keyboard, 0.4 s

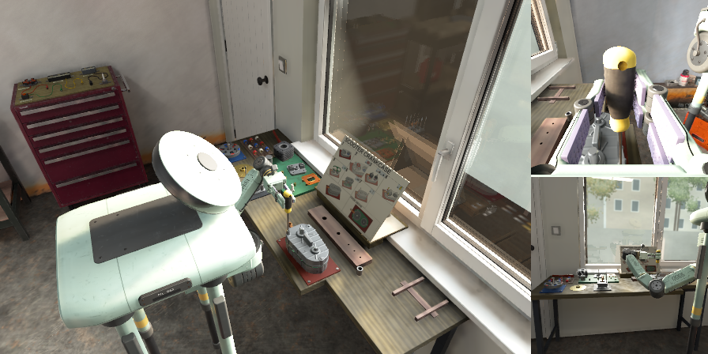R 44 947 1106, 39 3 -92, -92 0 -39, 32. Base. Camera 1209, -3 60 80, 100 4 0

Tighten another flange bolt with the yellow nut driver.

> d1 r2 e10 x31
